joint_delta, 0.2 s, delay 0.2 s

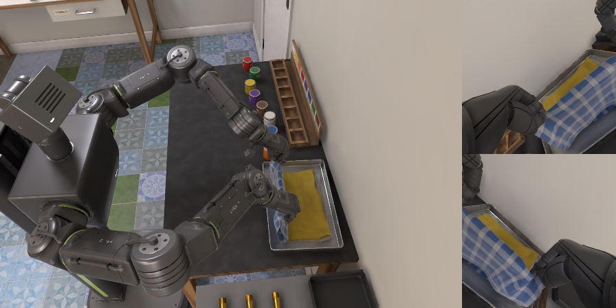R joints 114 23 -121 90 72 -54 77, 627 -81 137, 4 0 -100, 100 -1 4, 0, tips 11 45 99, 18 38 104, 4 50 106, -10 38 102, -23 40 92. L joints 104 31 -107 91 65 -62 70, 628 103 136, 4 0 -100, -100 1 -4, 0, tips 15 -40 101, 19 -49 105, 7 -45 105, -11 -41 102, -23 -42 92. Torso joints 635. Base. Camera 501 -534 998, -2 62 -79, 100 -3 -5

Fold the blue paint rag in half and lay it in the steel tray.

R497498500496498502500500t508524482i496479486m501488493r500500500l500500500 L498499499497498502500500t503472480i497522489m497512494r500500500 B500500500
